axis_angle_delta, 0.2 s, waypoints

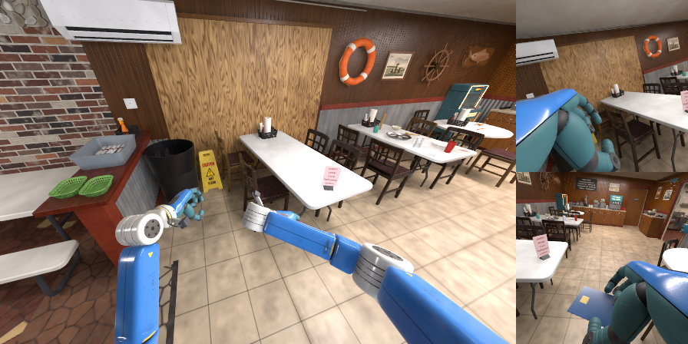R 634 -96 1142, 57 0 -82, 1 -100 0, 31, tips 16 16 108, 16 78 108, 7 45 62. L 598 195 1250, 46 -45 -77, -89 -19 -42, 18, tips 17 -24 106, 17 -70 107, 6 -44 74. Base. Head 0 31. Camera 144 3 1673, 85 0 -52, 0 -100 0

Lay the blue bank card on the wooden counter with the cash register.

right position: 0.0 -0.2 0.0; rotation: 0.03 0.99 -0.14 0.3; gripper: 1.5; thumb: 0.0 0.4 0.0; index: 0.0 -0.4 -0.1; middle: 0.0 -0.1 0.1
left position: -0.1 -0.1 0.1; rotation: 0.61 -0.79 -0.07 0.1; gripper: 1.8; thumb: 0.0 0.1 0.0; index: 0.0 0.0 0.0; middle: 0.0 0.0 -0.1
base: 11.2 -1.0 -7.4
head: 0.4 0.0
